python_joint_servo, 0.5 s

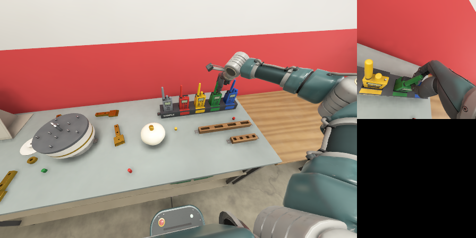R joints 103 57 -110 86 67 -57 57, 656 -336 955, 0 0 -100, 95 -31 0, 4, tips 15 37 124, 23 56 125, 6 55 125, -10 43 55, -22 42 51. Torso joints 659. Base. Head -9 50. Camera 130 -17 1376, 63 -10 -77, -16 -99 0
arm.servo_j([1.797, 0.994, -1.923, 1.497, 1.170, -1.002, 0.986])
arm.gripper.move(0.004)
arm.move_thumb(0.015, 0.037, 0.124)
arm.move_index(0.023, 0.056, 0.125)
arm.move_middle(0.006, 0.055, 0.125)
arm.move_ring(-0.010, 0.043, 0.055)
arm.move_little(-0.022, 0.042, 0.051)
torso.move(0.659)
base.move(0.000, 0.000, 0.000)
head.move(-0.161, 0.874)

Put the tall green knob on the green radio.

arm.servo_j([1.783, 0.993, -1.924, 1.495, 1.159, -0.991, 0.996])
arm.gripper.move(0.000)
arm.move_thumb(0.017, 0.052, 0.119)
arm.move_index(0.021, 0.047, 0.122)
arm.move_middle(0.006, 0.048, 0.122)
arm.move_ring(-0.010, 0.043, 0.056)
